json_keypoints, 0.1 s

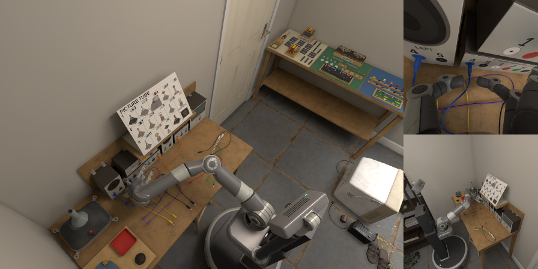R 760 326 70, 64 -20 -74, -1 -97 26, 23, tips 0 -25 158, 30 126 156, 0 22 160, -30 125 156. Camera 116 593 1460, 33 -49 -81, -77 -63 7
{"arm": {"points": [682.2, 350.0, 158.8, 759.7, 346.9, 64.8, 759.3, 305.0, 75.9], "thumb": [0.0, -24.6, 158.0], "index": [30.3, 125.7, 156.1], "middle": [0.0, 22.1, 160.3], "ring": [-30.3, 125.1, 156.1]}}

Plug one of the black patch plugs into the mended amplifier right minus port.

{"arm": {"points": [665.0, 354.4, 174.5, 742.2, 351.2, 80.1, 741.8, 309.1, 91.3], "thumb": [0.0, -24.7, 158.2], "index": [30.3, 125.2, 156.6], "middle": [0.0, 23.0, 160.5], "ring": [-30.3, 125.0, 156.2]}}
